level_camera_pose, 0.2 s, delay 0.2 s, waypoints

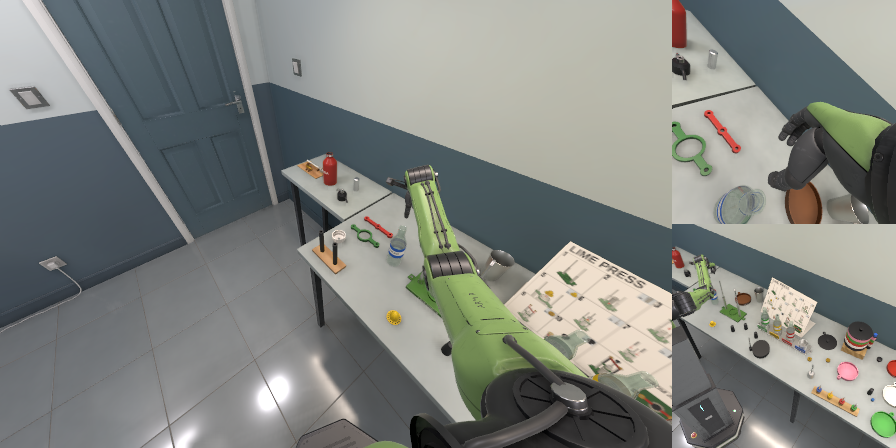R 274 535 643, 0 100 0, 50 0 87, 51, tips 15 14 124, 24 80 126, 6 80 125, -10 40 66. Base. Camera 783, 0 69 73, 100 0 0
R568634411500600500550500587051t500500500i500500500m500500500r500500500 B500500500

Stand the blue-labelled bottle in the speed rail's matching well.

R563638398500600500553500585051r500500499 B500500499
